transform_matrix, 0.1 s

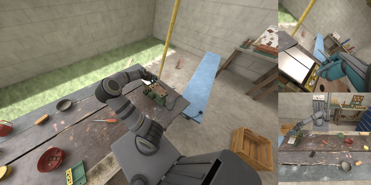R 376 -343 976, 0 -16 -99, -15 -98 16, 2, tips 12 33 104, 20 49 106, 5 46 104. Base. Head -38 52. Camera -2 112 1560, 49 -39 -78, -62 -78 0
matrix: 0.988 -0.154 0.001 0.376 -0.152 -0.975 -0.160 -0.343 0.026 0.158 -0.987 0.976; gripper: 0.002; thumb: 0.012 0.033 0.104; index: 0.020 0.049 0.106; middle: 0.005 0.046 0.104
base: 0.000 0.000 0.000
head: -0.669 0.899

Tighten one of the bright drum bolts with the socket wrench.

matrix: 0.988 -0.154 -0.003 0.375 -0.153 -0.980 -0.124 -0.344 0.017 0.123 -0.992 0.978; gripper: 0.000; thumb: 0.013 0.040 0.101; index: 0.018 0.040 0.103; middle: 0.005 0.045 0.104
head: -0.667 0.899
